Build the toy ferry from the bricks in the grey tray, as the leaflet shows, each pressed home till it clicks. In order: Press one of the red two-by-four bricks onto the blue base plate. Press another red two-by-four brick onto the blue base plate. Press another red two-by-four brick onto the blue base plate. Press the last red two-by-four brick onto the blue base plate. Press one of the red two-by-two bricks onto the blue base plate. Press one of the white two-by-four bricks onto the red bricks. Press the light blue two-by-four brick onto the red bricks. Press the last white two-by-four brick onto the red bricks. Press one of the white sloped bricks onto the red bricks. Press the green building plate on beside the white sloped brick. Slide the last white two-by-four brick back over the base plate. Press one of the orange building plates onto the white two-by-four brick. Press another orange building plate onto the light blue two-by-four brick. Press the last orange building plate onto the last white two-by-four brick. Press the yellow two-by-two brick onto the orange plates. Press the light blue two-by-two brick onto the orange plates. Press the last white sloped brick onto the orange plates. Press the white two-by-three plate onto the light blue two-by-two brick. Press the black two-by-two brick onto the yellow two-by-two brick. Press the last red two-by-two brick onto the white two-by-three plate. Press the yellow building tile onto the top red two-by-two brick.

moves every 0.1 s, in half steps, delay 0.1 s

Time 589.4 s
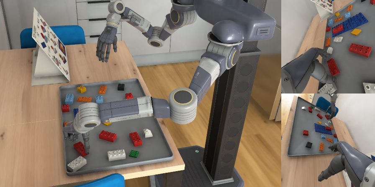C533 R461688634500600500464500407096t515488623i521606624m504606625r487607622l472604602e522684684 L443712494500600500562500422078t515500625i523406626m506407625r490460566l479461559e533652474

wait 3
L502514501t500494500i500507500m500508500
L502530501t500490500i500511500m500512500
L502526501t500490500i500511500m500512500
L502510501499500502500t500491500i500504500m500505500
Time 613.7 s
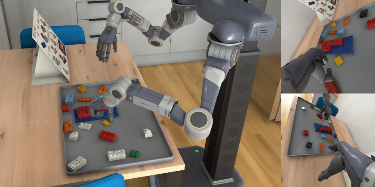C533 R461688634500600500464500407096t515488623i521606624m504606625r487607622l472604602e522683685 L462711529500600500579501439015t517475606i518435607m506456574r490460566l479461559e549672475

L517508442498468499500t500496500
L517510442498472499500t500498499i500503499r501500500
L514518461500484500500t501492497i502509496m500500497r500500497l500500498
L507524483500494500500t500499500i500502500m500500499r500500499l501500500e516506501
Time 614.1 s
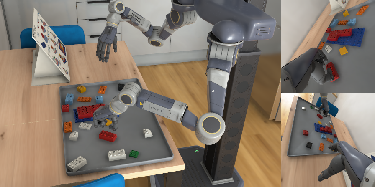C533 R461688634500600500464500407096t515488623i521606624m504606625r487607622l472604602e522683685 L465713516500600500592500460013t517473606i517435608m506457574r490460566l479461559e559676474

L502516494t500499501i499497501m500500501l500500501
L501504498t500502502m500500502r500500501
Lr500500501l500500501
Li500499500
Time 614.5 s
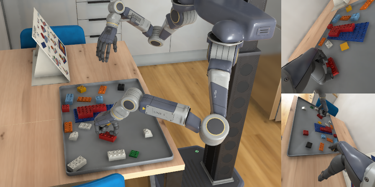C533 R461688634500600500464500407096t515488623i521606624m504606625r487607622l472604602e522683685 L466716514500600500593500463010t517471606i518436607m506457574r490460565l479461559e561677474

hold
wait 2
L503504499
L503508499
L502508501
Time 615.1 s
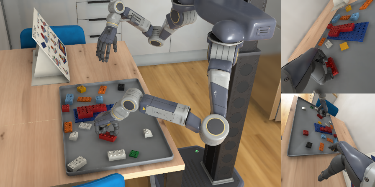C533 R461688634500600500464500407096t515488623i521606624m504606625r487607622l472604602e522683685 L466717514500600500593500463010t517471606i518435608m506457574r490460566l479461560e561677474

L502506501
L502504501
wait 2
Li500504501
hold
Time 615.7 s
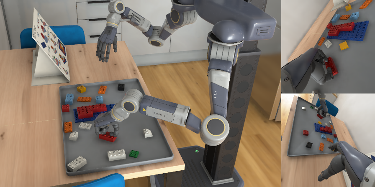C533 R461688634500600500464500407096t515488623i521606624m504606625r487607622l472604602e522683685 L466718514499600500593500463010t517471606i518435607m506457574r490460566l479461560e561678474

hold
Li500505500
Lt500499500i500501500
Lt501496499i501504498m500500499r500500499l500500499
Lt501492497i501507496m500500497r500500497l500500497
Lt501490496i502509495l501500497
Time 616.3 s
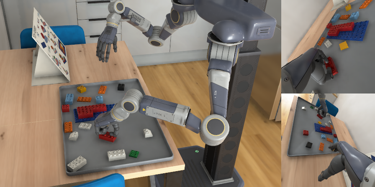C533 R461688634500600500464500407096t515488623i521606624m504606625r487607622l472604602e522683685 L466718514500600500593500463008t517470606i518439608m506457574r490460566l479461559e561677474

Lm500500497r500500497
Lm500500497r500500497l501499498
Lm500500497l501500498
Lm500500497r500500497l500500498
Lm500500497r500500497l500500498
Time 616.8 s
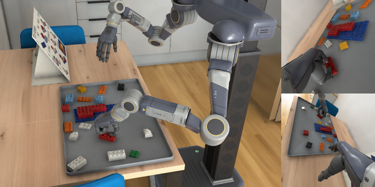C533 R461688634500600500464500407096t515488623i521606624m504606625r487607622l472604602e522683685 L466718514500600500593500463007t517470607i518438608m506457569r490460561l479460556e561677474

hold
Lm500500497r500499497l500499498
hold
hold
L500486507500498500500m500499498r499499499l500499498
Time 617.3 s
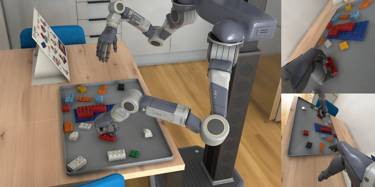C533 R461688634500600500464500407096t515488623i521606624m504606625r487607622l472604602e522683685 L466718514500600500593500463007t517470607i518438608m506456565r490460558l479460553e561677474

L498472518500496500500
L491470539500486500500t500495497i501507496r500499499
L486478560500474500500t500497498i500505497m500499499r500498499
L485484569500468500500
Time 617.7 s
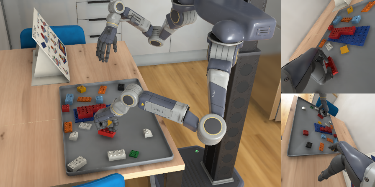C533 R461688634500600500464500407096t515488623i521606624m504606625r487607622l472604602e522683685 L465714518500600500595500468008t517470607i518438608m506455563r490459557l478459551e558677475

L485486567499466502500i501505497
L485486567499464502500t500496498i501506497e437504533
L485486567500464500500t500497498i501505497e431498538
L486486565500464500500t500496498i501506497e430498547
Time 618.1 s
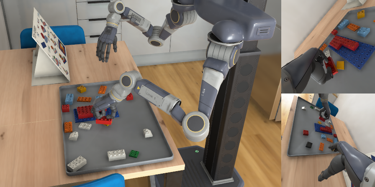C533 R461688634500600500464500407096t515488623i521606624m504606625r487607622l472604602e522683685 L461711533500600500600500493008t517469607i518438608m506455563r490457556l478459551e545679481

L486490565502466501500t500497498i501505497e431498553
L485500562502470501500e440498554
L487512556500476500500m500500501e451500552
L494526534500486500500l500500501e478506533
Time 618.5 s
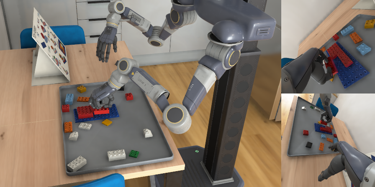C533 R461688634500600500464500407096t515488623i521606624m504606625r487607622l472604602e522683685 L457709548500600500598500519008t517469607i518438608m506455563r490457556l478459551e531678492

L501532510r500500501
L504524498
L502514497
L501506498i501505498
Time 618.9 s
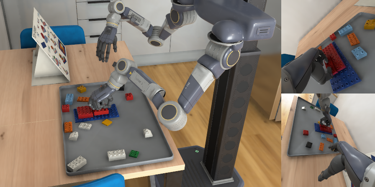C533 R461688634500600500464500407096t515488623i521606624m504606625r487607622l472604602e522683685 L456715552500600500597500525008t517469607i518438608m506455563r490457557l478459552e529680497

hold
Lt500496498i501506497r500500499
Li501507497
Lt500494497i501508496m500500499l501500499
Li502509496
Lt501492496i502510495
hold
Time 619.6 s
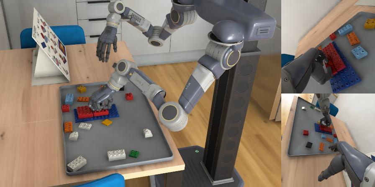C533 R461688634500600500464500407096t515488623i521606624m504606625r487607622l472604602e522683685 L456715552500600500597500525008t517469606i518438608m506455563r490457556l478459551e529681497

hold
L499500502500502500500
L494498501500504500500
Lt500493497i501508496
L500500500t500496498i501506498
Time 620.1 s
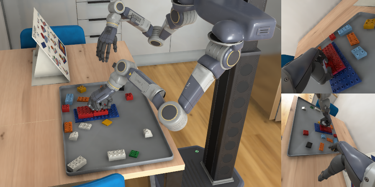C533 R461688634500600500464500407096t515488623i521606624m504606625r487607622l472604602e522683685 L455715552500600500597500523008t517469607i518438608m506455563r490457556l479459551e528680497

Lt500497498i501505498
L503502499
L504504498m500500501l500500501
L504506498i501506497
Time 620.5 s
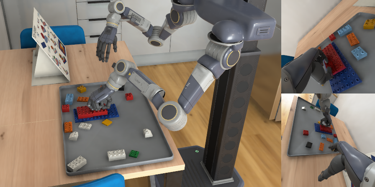C533 R461688634500600500464500407096t515488623i521606624m504606625r487607622l472604602e522683685 L455715552500600500597500523008t517469607i518438608m506455563r490457556l479459551e528680497

L503506499t500496497
Lt500495497i501507497
Lt500494497i501508496m500500499l500500499
Lt500493497i502509496
Lt500492496i502510495
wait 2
L503502499t500496498i501505498
L503498499t501500500i500501500
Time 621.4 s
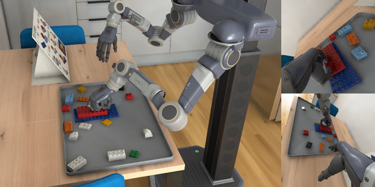C533 R461688634500600500464500407096t515488623i521606624m504606625r487607622l472604602e522683685 L455716552500600500597500523008t517469606i518438608m506455563r490457556l478459551e529680497

Lt500502500i500499500
hold
Lt500501500
Li500499500
L503490499
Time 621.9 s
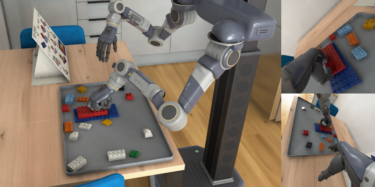C533 R461688634500600500464500407096t515488623i521606624m504606625r487607622l472604602e522683685 L455715552500600500597500523010t517470606i518437608m506455563r490457556l478459551e529680497

L503484499
L501488498i500499500m500501502r500501502l500501501
Lm500502507r500501504l501503503
Lm500502507l501502505
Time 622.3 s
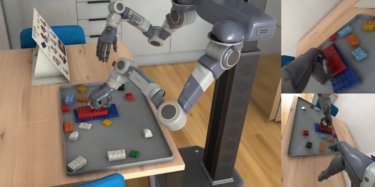C533 R461688634500600500464500407096t515488623i521606624m504606625r487607622l472604602e522683685 L455713553500600500597500523010t517470606i518436608m506455563r490458557l478459551e528680497

Lm500501507r500501506
Lm500500505
Lm500499504r500500503l500499503
Li500501500r500500502l500500503
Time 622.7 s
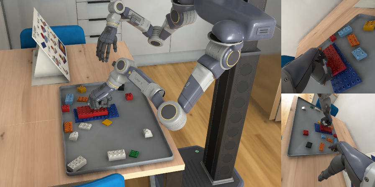C533 R461688634500600500464500407096t515488623i521606624m504606625r487607622l472604602e522683685 L455713552500600500597500523009t517470606i518435608m506457572r490459563l479461556e528680497

L502500497r500500502l500500503
Lm500500501
hold
L503498499r500501501l501500501
hold
L503498499500498500500t499508500i499492499
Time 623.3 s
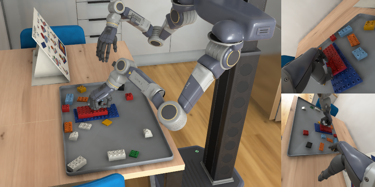C533 R461688634500600500464500407096t515488623i521606624m504606625r487607622l472604602e522683685 L455713552500600500597500523009t517470606i518436608m506456574r490460566l479461559e528680497

L500498500500496500500i499491499
L500504500500496500500t499507500
L500514500
L501524498500498500500
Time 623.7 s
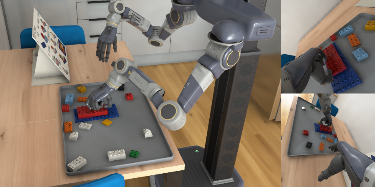C533 R461688634500600500464500407096t515488623i521606624m504606625r487607622l472604602e522683685 L455714552500600500597500525021t517478606i517428607m506456574r490460566l479461560e528680497

L503534499e507508500
L503538499
Li500500502
L502532497
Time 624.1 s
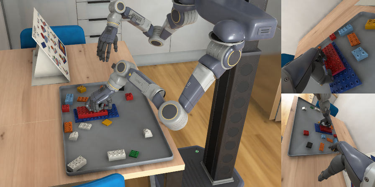C533 R462688635500600500464500407096t515488623i521606624m504606625r487607622l472604602e522683685 L455716553499600500597501526021t516477604i517427606m506456574r490460566l479461560e528680498

Li499499502
Lt501499502i500502501m500500499r500500499l500500499
Lt501497501i500503500m500500497r500500497l500500497
hold
Lt501498501m500500497r500500497
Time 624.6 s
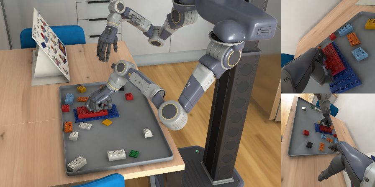C533 R462688634500600500464500407096t515488623i521606624m504606625r487607622l472604602e522683685 L455716553500600500597500526020t516477604i517428606m506456573r490460565l479461559e528680498

Lt501499502i500501501m500500497r500500497l500500498
Lt501500502m500500497l500500498
Ri501500500r500492501l500499501 Lm500500497r500499498l500499498
Ri502500500m501500500r500462496l502480507 L504530498
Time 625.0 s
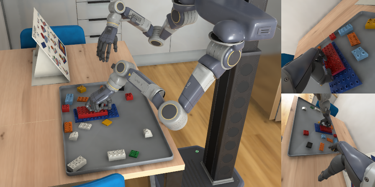C533 R461688634500600500464500407096t515488623i521606624m504606625r487607622l472604602e522683685 L454717552500600500597500526017t516475603i517430605m506456569r490460561l479461556e528681498

Rm502500500r502437471l505448499
Ri502500500m502500500r502445450l507437472
Rr502471450l505456452
Rr501494471l502485459
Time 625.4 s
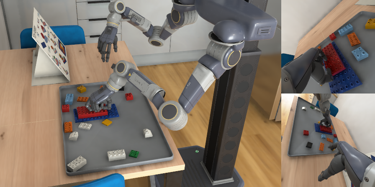C533 R461688634500600500464500407096t515488623i523605624m506606625r489546596l476554602e522683685 L454717552499600500597501526016t515474603i517430605m506456567r491459560l479460555e528681498

Rl500500480
Rr501501497
R504504491500498500500t500508501i500489501m500492500l501500498 L504516498t501502503m500500501
R510510478500496500500t500512501i500485501m500488500 L504492498t501504503i499498502m500500503r500500502l500500502
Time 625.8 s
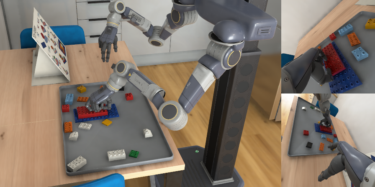C533 R461688634500600500464500407096t515488623i524605624m506606625r490540567l478539561e522683685 L454717552499600500597501526016t515474603i517430605m506456567r491459560l479460555e528681498

R519520460500490500500t500512501i500486500m500488500 L504474498t501506503i499496502m500500506
R534526441500480500500t500513500i500489500m500488500 L504464498t500506502i499495501m500500506
R543532432499470502500t500513500i500488500m500488500 L510466492501502503500r499500502l500500502
R543536428499466502500t500513500i500489500m500488500e498516477 L520476477
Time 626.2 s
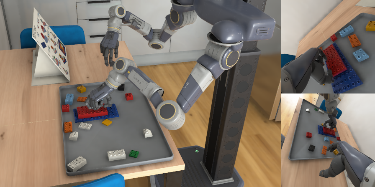C533 R465692626501600500472500404074t515501624i524589625m506593625r491541566l479539560e522687682 L454712552500600500597500526023t516480606i517427607m506456573r491459562l478460556e527679498

R541536427500466500500t500510500i500495500m500489500 L529482459500510500500r500500502l500500502e533498462
R540536426500466500500t500504500i500497500m500495500 L542480444500522500500r500500502e555498443
R540538426500466500500t500503500m500496500 L549474434500530500500r500500502
R540538428500464500500i500497500 L550474432500536500500l500501501
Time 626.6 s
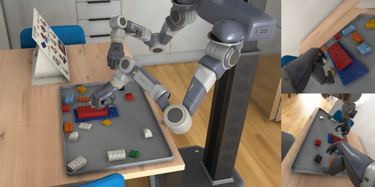C533 R474701610500600500498500400050t515514624i524579625m506579625r491541566l479539560e521690676 L461707544499600500598501518026t516481607i516425607m506456574r490459564l478460558e534679489

R541536431500466500500t500509499i499494499m500495499r499500498l500501498 L549474434500536500500
R540536433500470500500t500502500i500498500m500498500r499500500l500501500 L548474436499536497500e579486449
R533530443500478500500t500499500i500501500m501500500 L548474436499538497500l501500500e576480454
R523522458499488502500m500502500l500500501 L549476434500538500500l501500500e578480463
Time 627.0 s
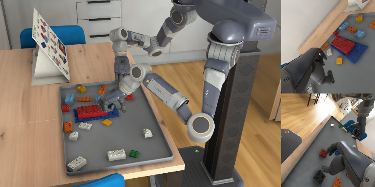C533 R483709594500600501524501403040t515520624i523574625m506576625r490541565l479540559e518692670 L471701529500600500600500490026t516481607i516425607m506456574r490459566l478461559e553678477

R515512477t500498500 L549474434500536500500
L548474436500536500500
R503500499 L548474436500536500500
L548474436498538499500
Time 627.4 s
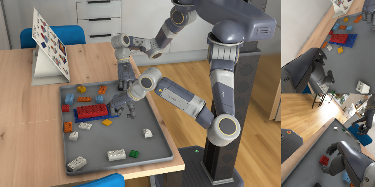C533 R487712588499600500530501404046t515516624i524577625m506578625r490541566l478540560e517694667 L482696515499600500593501463026t516481607i516425607m506456574r490459566l479461559e570674471

L548474436499536497500
L549474437501532498500
L544478445500524500500
L532484459500514500500e523484494
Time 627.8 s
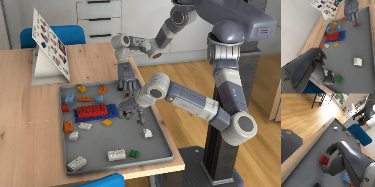C533 R487712588500600500529500404046t515516624i524577625m506578625r490541566l478540560e517694667 L493690500500600500580500440026t516481607i516425607m506456574r490459566l479461559e581670469

L518490476
L508496491
hold
hold
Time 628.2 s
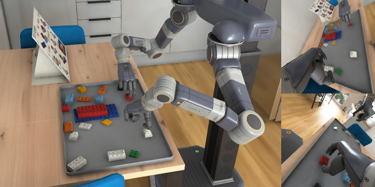C533 R487712588500600500529500404046t515516624i524577625m506578625r490541566l478540560e517694667 L497688494500600500576501435026t516481607i516425607m506456574r490459566l479461559e585669468

hold
hold
L502498504
L501498506
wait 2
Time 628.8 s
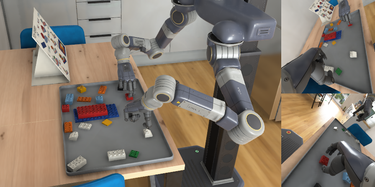C533 R487712588499600500529500404046t515516624i524577625m506578625r490541566l478540560e517694667 L497688494500600500576500435026t516481607i516425607m506456574r490459566l479461559e585668468

L502500501
hold
R502508501t500509500i500492500m500492500
R502524501t500512500i500488500m500489500
R501528503t500512500i500488500m500489500
R501516503t500503500i500498500m500499500
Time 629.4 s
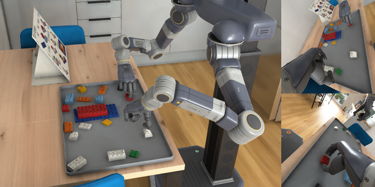C533 R487715588500600500529500404033t515523624i524571625m506571625r490541566l478540560e518695667 L497688494500600500576500435026t516481607i516425607m506456574r490459566l479461559e585669468

R500506500t501514496i499494498m500495498r500500498l501500498
Rt503527490i498488496m500489495r500500497
Rt504534486i498483494m500485493l501500497
Rt504532487r500500497
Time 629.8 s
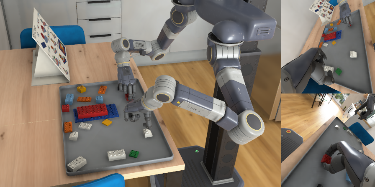C533 R486717588500600500529500404027t515527624i524568625m506569625r490541565l479540558e520695666 L497688494500600500576500435026t516481607i516425607m506456574r490459566l479461559e585669468

R502498501t504533487i498481494m499483494r500500497l501500498
Rl500500498
R501500503498500499500r500500497l500500498
R501500503t504532487i497483495m499484494l500500498
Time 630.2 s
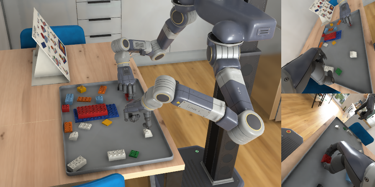C533 R486717588500600500529500404025t515527624i524568625m506568625r490540561l479540556e519695666 L497688494500600500576500435026t516481607i516425607m506456574r490459566l479461559e585669468

Rt504530488m499485494r500501497l500501498
R501492498t503529489i498485495m499486495r500501497l500501498
R497480493t503528490l500501498
R484476477500502500500t503527490m500487495r500501498l500501498
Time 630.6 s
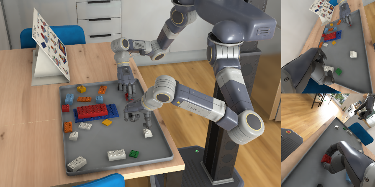C533 R486716588500600500529500404026t515527624i523568625m506568625r490541558l478541553e519695666 L497688494500600500576500435026t516481607i516425607m506456574r490459566l479461559e585669468

R466482453i498485496
R455488434500504500500
R449490425500506500500r500501499e427464459
R449490425499506502500e432462455
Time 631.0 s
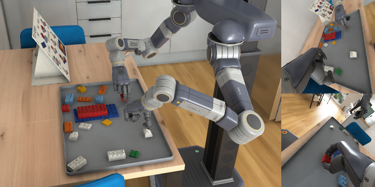C533 R479712578501600500527500404026t515527624i524568625m506568625r490542556l478542551e507690661 L497688494500600500576500435026t516481607i516425607m506456574r490459566l479461559e585669468

R449490428499506502500t503526490r500501499
R461500443t503526491
R478516468
R491522489
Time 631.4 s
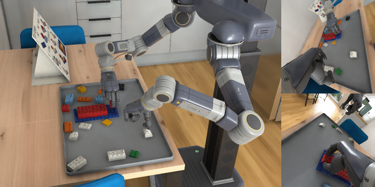C533 R469711562501600501524500403026t515527624i524568625m506568625r490543556l478542551e494683651 L497688494500600500576500435026t516481607i516425607m506456574r490459566l479461559e585669468

R498516499
R502508504
R502504504
hold
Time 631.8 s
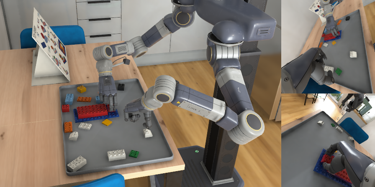C533 R467714561500600500524500403026t515527624i524568625m506568625r490543556l478542551e494684649 L497688494500600500576500435026t516481607i516425607m506456574r490459566l479461559e585669468

hold
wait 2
R496502502
R493502500500498500500
R493502500
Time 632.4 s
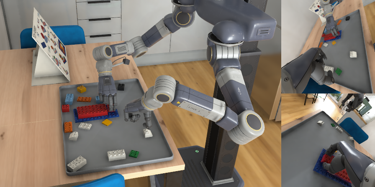C533 R467714560500600500524500403026t515527624i524568625m506568625r490543556l478542551e494683649 L497688494500600500576500435026t516481607i516425607m506456574r490459566l479461559e585669468

hold
R501504503
R502504504
R502510504
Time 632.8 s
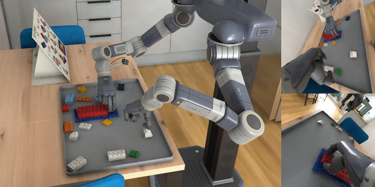C533 R466715560500600500525500403026t515527624i524568625m506568625r490543556l478542551e494683649 L497688494500600500576500435026t516481607i516425607m506456574r490459566l479461559e585669468

R502518504
R501522503t502527490
R501524503
R502524504t503529489m499487495
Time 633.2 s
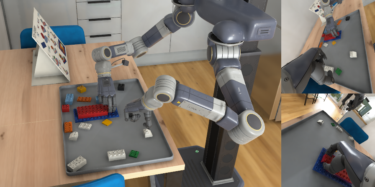C533 R466716560500600499525499403026t515527624i523567625m506568624r490543556l478542551e494684649 L498688494500600500576500435026t516481607i516425607m506456574r490459566l479461559e585669468

Rt504533488i498484495m499485495
Rt504534486i498483494
Rm500485494
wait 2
Lt500500501i500499502m500500501
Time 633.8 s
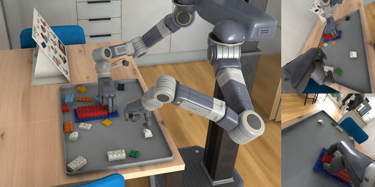C533 R466716560500600499525499403025t515527623i524567625m507567624r490543556l478542551e495684649 L497688494500600500576500435026t516481607i516425607m506456574r490459566l479461559e584669468

Lt501504508i500493510m499499511
Lt502514516i501481517m498486535
Lt498525515i505474514m499463547
Lt498526508i507479506m501443538
Lt500518501m502455517
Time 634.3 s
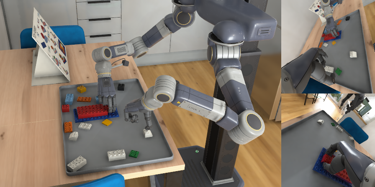C533 R466716560500600499525499403025t515527623i524567625m507567624r490543556l478542551e495684649 L497688494500600500576500435054t517494622i517405624m505445608r490459566l479461559e584669468

Lt500508499i504496499m501473502
Li502498500m500487500
Li501499500
Lm500496500
